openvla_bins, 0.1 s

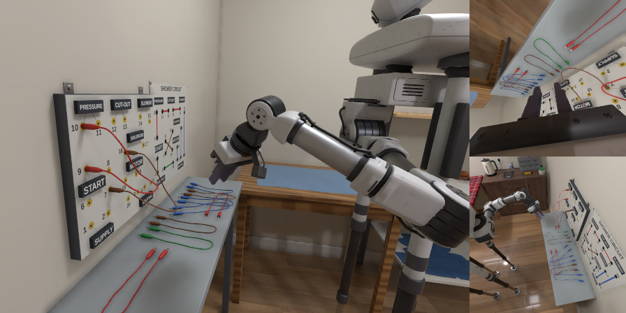R -41 54 669, -47 64 60, -71 13 -69, 26. Base. Camera 1247, 6 -97 -24

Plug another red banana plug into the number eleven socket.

129 143 127 127 153 135 59 128 128 128
